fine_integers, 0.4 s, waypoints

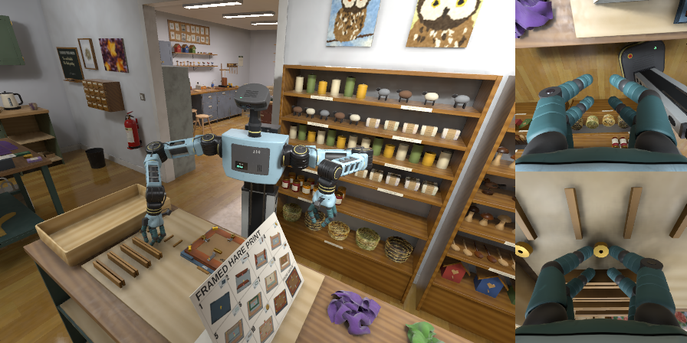R 473 -333 32, 20 -5 -98, 26 97 0, 20, tips 18 -18 131, 19 18 131, -19 17 131, -19 -17 131. L 320 371 212, 0 0 -100, -32 -95 0, 21, tips 18 19 131, 19 -19 131, -19 -19 131, -19 19 131. Base. Camera 1159 336 787, -87 -25 -42, -29 96 4
47255,-33271,3201,3859,29080,-393,1993,1833,-1784,13055,1857,1828,13083,-1857,1696,13072,-1857,-1713,13060,32037,37092,21185,31002,-5051,-10,2146,1827,1881,13133,1857,-1885,13092,-1857,-1859,13078,-1857,1895,13083,0,0,0

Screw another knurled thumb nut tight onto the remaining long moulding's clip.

47249,-33274,3150,3860,29079,-393,2148,1833,-1899,13073,1857,1889,13106,-1857,1057,13071,-1857,-1075,13059,32036,37080,21188,31002,-5051,-12,2123,1822,1875,13136,1857,-1896,13087,-1857,-1895,13088,-1857,1906,13078,-9,4,0
